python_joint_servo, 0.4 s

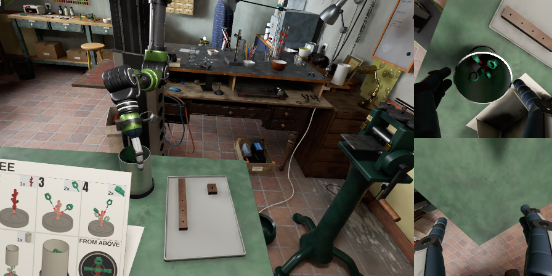R joints 0 65 13 13 -115 20, 700 -197 203, 1 0 -100, 95 -31 1, 126, tips 0 -75 146, 12 74 147, -12 74 147. L joints 8 6 104 -23 -78 -145, 540 326 155, -1 -1 -100, 71 70 -1, 111, tips 0 64 145, 12 -64 147, -12 -63 147. Torso joints 783. Base. Camera 1060 661 631, -82 -16 -56, -25 97 9
right.servo_j([-0.002, 1.133, 0.219, 0.221, -2.006, 0.341])
right.gripper.move(0.126)
right.move_thumb(0.000, -0.075, 0.146)
right.move_index(0.012, 0.074, 0.147)
right.move_middle(-0.012, 0.074, 0.147)
left.servo_j([0.138, 0.107, 1.821, -0.402, -1.361, -2.530])
left.gripper.move(0.111)
left.move_thumb(0.000, 0.064, 0.145)
left.move_index(0.012, -0.064, 0.147)
left.move_middle(-0.012, -0.063, 0.147)
torso.move(0.783)
base.move(0.000, 0.000, 0.000)

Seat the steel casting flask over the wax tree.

right.servo_j([-0.002, 1.133, 0.219, 0.221, -2.007, 0.341])
left.servo_j([0.128, 0.071, 2.102, -0.398, -1.591, -2.617])
left.gripper.move(0.112)
left.move_thumb(0.000, 0.065, 0.145)
left.move_middle(-0.012, -0.065, 0.147)
